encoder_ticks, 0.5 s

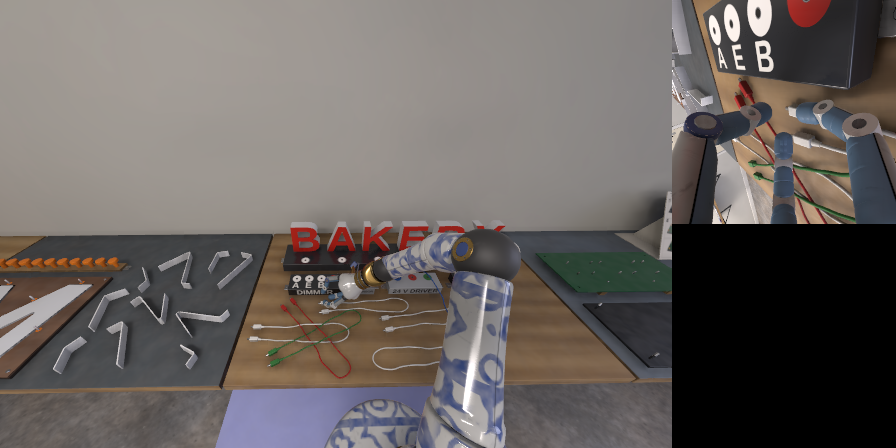R joints 28 44 34 110 46 33 85, 531 169 42, 13 71 -69, -57 -51 -64, 26, tips 0 -21 146, 18 11 146, -18 10 147. Torso joints 521. Base. Camera 28 149 714, 82 -2 -58, -2 -100 0
2367,2551,2434,3301,2571,2426,3019,26,0,-21,146,18,11,146,-18,10,147,521,0,0,2048

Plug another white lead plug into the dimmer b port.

2361,2583,2430,3288,2571,2410,3003,25,0,-22,146,18,11,147,-18,10,147,521,0,0,2048
